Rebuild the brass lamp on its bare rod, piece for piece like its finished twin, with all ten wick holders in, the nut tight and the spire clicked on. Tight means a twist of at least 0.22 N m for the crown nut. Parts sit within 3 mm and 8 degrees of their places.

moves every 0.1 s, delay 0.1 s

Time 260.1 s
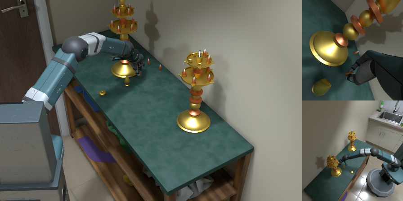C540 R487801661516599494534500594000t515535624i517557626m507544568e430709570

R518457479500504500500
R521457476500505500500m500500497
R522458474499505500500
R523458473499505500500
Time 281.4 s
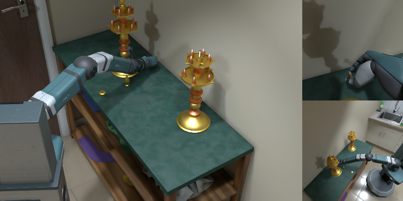C540 R497805693486553584599500516012t515528624i515566625m506544574e435736578

R502507500
hold
hold
R500500500
Rt500505500i500495500
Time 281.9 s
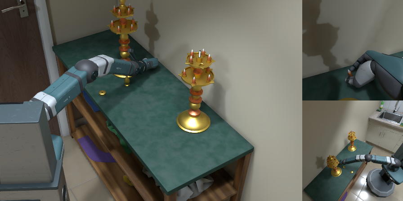C540 R498809694487553584599500516012t515528624i515566625m506544574e436741579

hold
Ri500495500
Rt500504500i501495500
Rt500504500i501495500
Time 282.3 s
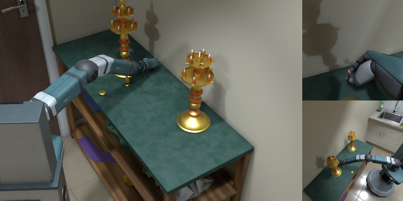C540 R498809694486553584599500516005t515532624i515561625m506544574e436741579

Rt500504500i501495500
Rt500501500i500498500
Rt501506498i501493497m500500499
Rt501512496i502488495m500500497
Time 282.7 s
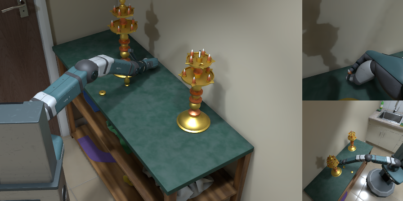C540 R498809694486553584599500516002t515534625i516559626m506544574e436741579

Rt502515494i503485494
Ri502486495m500500497
Rt502515495m500500497
R500499500m500500497
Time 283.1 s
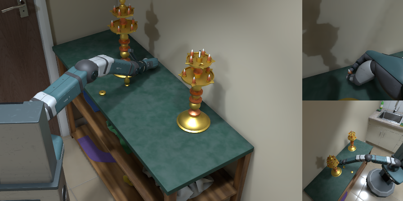C540 R498809694486553584599500516000t515536624i517557625m506544571e436741579

R500493500m500500497
R500485498
R502477492500501500500m500500497
R505470484
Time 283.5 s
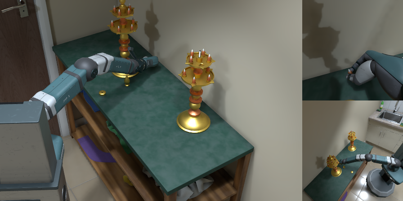C540 R499805694487553584599500516000t515536624i516557625m506544568e436738578

R508466473500503500500
R510464464500504500500t501514495m500500497
R511464459499504500500
R512464458499505500500
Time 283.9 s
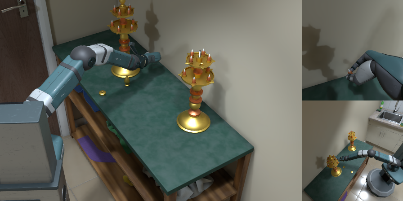C540 R502792683490552585599500512000t515536624i516557625m507544565e436721572

R512465458500505500500
R512466457500505500500
R512465457499505500500
R512464457499505501500
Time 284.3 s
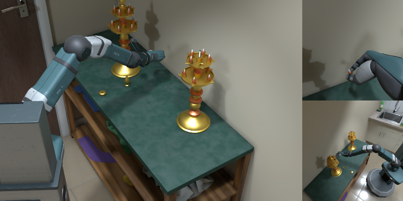C540 R508776663497552585600500503000t515536624i516557625m507544564e434703561

R512464458499506501500
R512464459500506500500
R512463459500506500500
R512463459499506500500
